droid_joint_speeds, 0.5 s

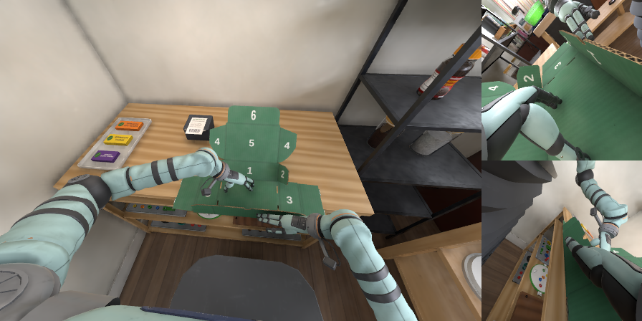R joints -5 24 -18 131 78 -87 -16, 285 -102 814, 7 20 -98, 30 93 21, 22, tips 46 87 62, 22 118 85, 10 125 90. L joints 49 44 -60 104 86 -57 -6, 416 51 813, 1 -3 -100, -17 98 -3, 81, tips 13 10 102, 18 -88 105, 3 -90 105. Torso joints 254. Base. Head 6 46. Camera 127 7 1373, 61 7 -79, 10 -99 -1

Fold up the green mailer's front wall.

[0.09, -0.02, 0.02, -0.10, 0.04, -0.01, -0.03, 0.68, 0.000, 0.000, 0.000, 0.000, 0.002, 0.000, -0.009, 0.003, -0.009, 0.00, 0.00, 0.00, 0.01, 0.00, 0.00, 0.01, 0.11, 0.000, 0.000, 0.000, 0.000, 0.000, 0.000, 0.001, 0.002, 0.001, -0.001, 0.000, 0.000, 0.000, 0.00, 0.00]
